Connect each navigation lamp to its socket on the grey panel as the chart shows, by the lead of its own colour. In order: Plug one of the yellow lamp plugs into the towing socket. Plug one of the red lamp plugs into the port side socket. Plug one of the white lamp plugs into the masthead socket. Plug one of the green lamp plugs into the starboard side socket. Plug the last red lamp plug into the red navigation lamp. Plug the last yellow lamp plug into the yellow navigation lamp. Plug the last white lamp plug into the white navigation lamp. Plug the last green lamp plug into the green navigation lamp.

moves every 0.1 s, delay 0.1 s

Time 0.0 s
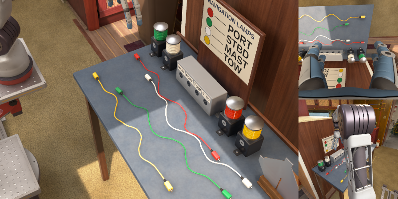C547 R472685523500600500450500587126t518426647i518574647m482574647r482426647e379619537

hold
B500498500
B500492500
B500484500
B500475500
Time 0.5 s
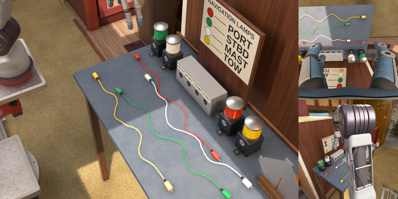C547 R473685522500600500450500587126t518426647i518574647m482574647r482426647e379619536

B500467500
B500460500
B500453500
B500447499
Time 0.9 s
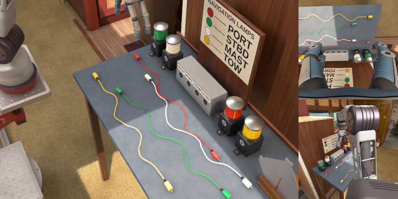C547 R482685507500600500450500587126t518426647i518574647m482574647r482426647e388619520

B500442499
B500437500
B500433500
B500430500
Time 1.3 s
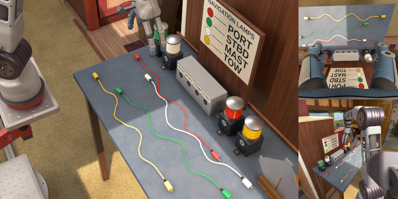C547 R493685487500600500450500587126t518426647i518574647m482574647r482426647e398619503

B500429499
B500428499
B500427500
B501428500
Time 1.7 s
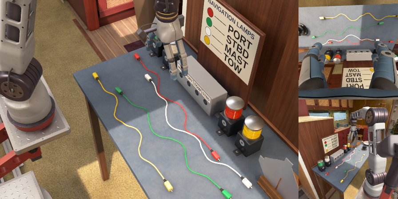C547 R510685456500600500451500587126t518426647i518574647m482574647r482426647e416619470

B501430500
B500433499
B500436500
B500441500
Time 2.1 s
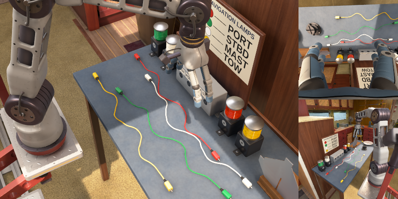C547 R524685431500600500451500587126t518426647i518574647m482574647r482426647e431619445

B500446500
B500452499
B500459499
B500466500
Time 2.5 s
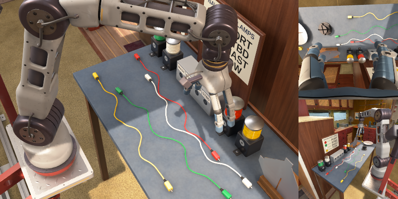C547 R533685414500600500451500587126t518426647i518574647m482574647r482426647e439619430

B500474500
B500481500
B500490500
hold
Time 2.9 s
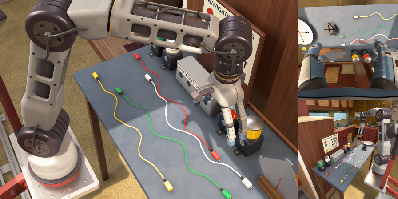C547 R538685405500600500451500587126t518426647i518574647m482574647r482426647e445619420

hold
hold
hold
R493505509t500501500i500499500m500499500r500501500
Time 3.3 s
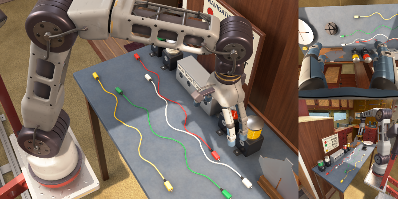C547 R538685405500600500451500587126t518426647i518574647m482574647r482426647e445619419

R486510519t500505500i500495500m500495500r500505500
R478514529t500508500i500492500m500492500r500508500
R473519536t500510500i500491500m500491500r500509500
R467521543t500510500i500490500m500490500r500510500
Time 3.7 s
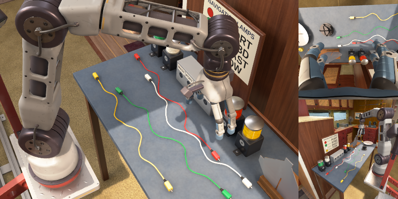C547 R531690414500600500451500587117t518433647i518567647m482567647r482433647e439617421

R465523546t500508500i500490500m500490500r500510500
R464524547t500506500i500489500m500489500r500511500
R465525547501498500500t500505500i500489500m500489500r500511500
R465524546501487500500t500506500i500489500m500489500r500511500
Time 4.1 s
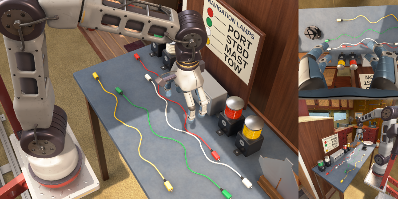C547 R514701436500600500450500587091t518444647i518552647m482552647r482448647e423615425

R465523546501476500500t500507500i500489500m500489500r500511500
R465523546501470500500t500508500i500489500m500489500r500511500
R465524546501468500500t500508500i500489500m500489500r500511500
R465524546501468500500t500508500i500489500m500489500r500511500
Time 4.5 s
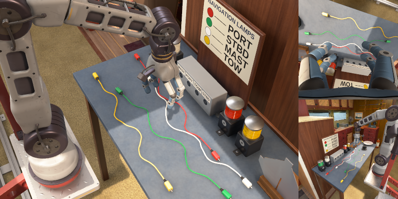C547 R499711455501600500420501560069t518454647i518539647m482539647r482461647e416615424

R465524546502468500500t500508500i500489500m500489500r500511500
R465523546502468500500t500509500i500494500m500494500r500506500
R466523546502469500500t500509500i500494500m500494500r500506500
R466524547501469500500t500510499
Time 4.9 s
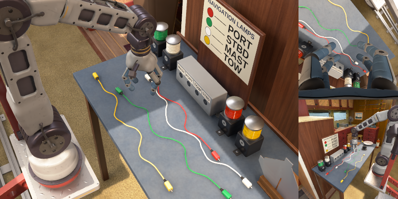C547 R485720472501600502403501523050t518463647i518530647m482530647r482470647e415615424

R465524547501468501500t500506499
R465524547501468501500t500505500
R466524547502469501500t500502500i500495499m500495499r500505499
R466524547502472501500t500506499i500489497m500489497r500511497
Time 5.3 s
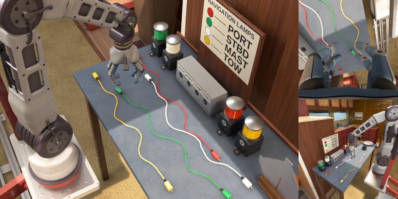C547 R468732493499600503404500472037t518472647i518526647m482526647r482474647e421615431

R466524547502476501500t500502500i500501500m500501500r500499500
R465525547501486501500i500504501m500504501r500496501
R465526547501495500500
R467529547r500498500
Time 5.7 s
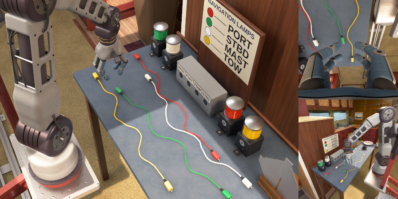C547 R455741510498600503413500452034t518474646i518525647m482525647r482475647e424616441

R469532544i500501500m500501500
R474533537
R480532529
R487527520
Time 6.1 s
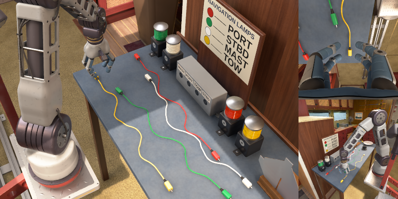C547 R442754526499600503413501451036t518474646i518526647m482526647r482474646e426621460

R492521512
R496512506
hold
hold
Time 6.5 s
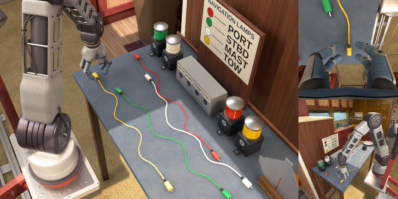C547 R438762531499600503413500452036t518474646i518526647m482526647r482474646e426626470

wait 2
R501501500t500503500i500497500m500497500r500503500
R500503499t500505499i500492498m500492498r500507498
R500505499t500501500i500498500m500498500r500501500
R500506499r500499500
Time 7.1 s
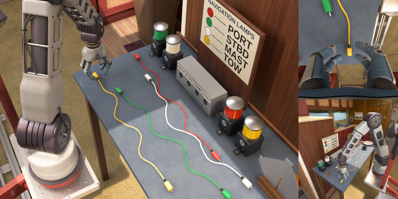C547 R439762530498600504412500452028t518478646i518522646m482522646r482478646e426626471

R500506500500500501500t500499501i500502501m500502501r500499501
R499506500
R500506500
R500506499
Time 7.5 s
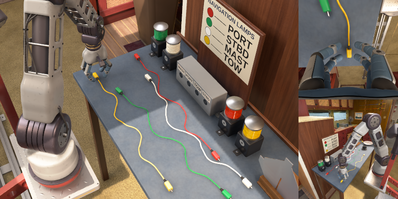C547 R438765530498600504413500452030t518477647i518523647m482523647r482477646e427627473

R500506499
R499506500
R500506500
R500506500
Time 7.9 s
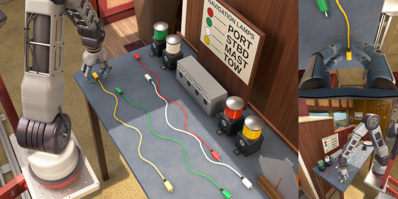C547 R438767530498600504412500452030t518477647i518523647m482523647r482477646e427628474

R500506500
R500506500
R500506500
R500506500
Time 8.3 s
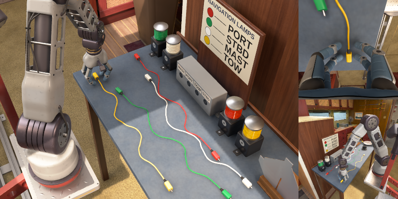C547 R438770530498600504412500452030t518477647i518523647m482523647r482477646e428629476

R500500500
hold
hold
hold
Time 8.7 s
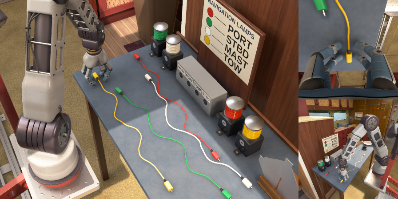C547 R438770530498600504412500452031t518477647i518523647m482523647r482477646e428629476

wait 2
Rt500504500i500496500m500496500r500503500
Rt500506500i500495500m500494500r500505500
Rt500506500i500494500
Rt500506500i500495500m500494500r500505500
